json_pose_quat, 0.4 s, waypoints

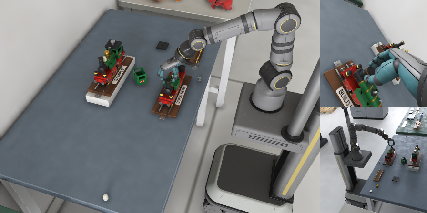R 470 154 154, 0 0 -100, 95 31 0, 26, tips 12 20 104, 20 59 106, 6 58 106. Base. Camera 184 1091 1061, 22 -64 -74, -95 -32 -1
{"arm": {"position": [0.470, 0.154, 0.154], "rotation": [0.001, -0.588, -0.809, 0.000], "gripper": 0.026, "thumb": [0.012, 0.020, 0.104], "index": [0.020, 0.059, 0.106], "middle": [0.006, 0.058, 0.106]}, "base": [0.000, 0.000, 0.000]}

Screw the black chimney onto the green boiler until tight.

{"arm": {"position": [0.471, 0.154, 0.155], "rotation": [0.001, -0.608, -0.794, 0.000], "gripper": 0.004, "thumb": [0.013, 0.031, 0.102], "index": [0.019, 0.050, 0.105], "middle": [0.006, 0.050, 0.104]}}
